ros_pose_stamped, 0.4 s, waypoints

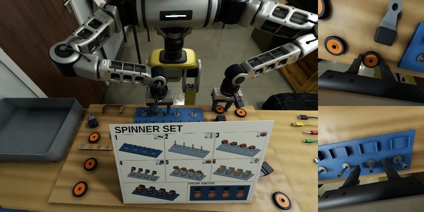R 303 -62 48, -1 0 -100, 8 -100 0, 64. L 263 226 24, 0 0 -100, 0 -100 0, 49. Base. Camera 701 -24 593, -62 -6 -78, -5 100 -4
right_pose: {position: {x: 0.3031, y: -0.0616, z: 0.0482}, orientation: {x: 0.999, y: 0.038, z: -0.003, w: 0.001}}
right_gripper: {position: 0.0639}
left_pose: {position: {x: 0.2634, y: 0.2256, z: 0.0241}, orientation: {x: -1.000, y: 0.002, z: -0.001, w: 0.002}}
left_gripper: {position: 0.0487}
base: {forward: 0.0000, left: 0.0000, turn_left: 0.000}

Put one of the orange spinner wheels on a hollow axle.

right_pose: {position: {x: 0.3030, y: -0.0616, z: 0.0596}, orientation: {x: 0.999, y: 0.038, z: -0.003, w: 0.000}}
left_pose: {position: {x: 0.2676, y: 0.2109, z: 0.0416}, orientation: {x: -1.000, y: 0.002, z: -0.001, w: 0.002}}
left_gripper: {position: 0.0391}
